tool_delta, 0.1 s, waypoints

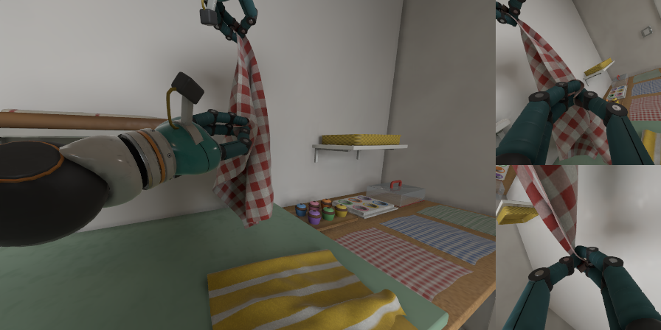R -20 -240 410, 22 15 96, -96 -15 24, 0, tips 0 -3 144, 12 3 148, -12 0 147. L -12 -18 298, 57 -23 78, 76 52 -40, 0, tips 0 4 146, 12 -5 146, -12 -5 147. Base. Head -23 9. Camera 1104, 0 15 99, 100 0 0

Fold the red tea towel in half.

R511495488493529522501t500521488i500480489m500483490 L523459455472485489501t500477486i500517491m500520489 B500500500 E500500
